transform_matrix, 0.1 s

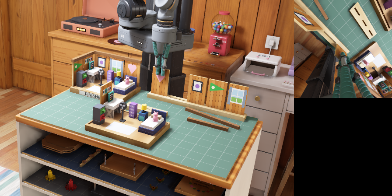R 192 295 132, -1 0 -100, 92 40 0, 12. Base. Camera 1321 1458 681, -62 -68 -38, -76 65 7
matrix: -0.401 0.916 -0.005 0.192 0.916 0.401 0.001 0.295 0.003 -0.004 -1.000 0.132; gripper: 0.012
base: 0.000 0.000 0.000

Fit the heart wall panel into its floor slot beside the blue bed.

matrix: -0.402 0.916 -0.006 0.192 0.916 0.402 0.001 0.295 0.004 -0.005 -1.000 0.136; gripper: 0.008
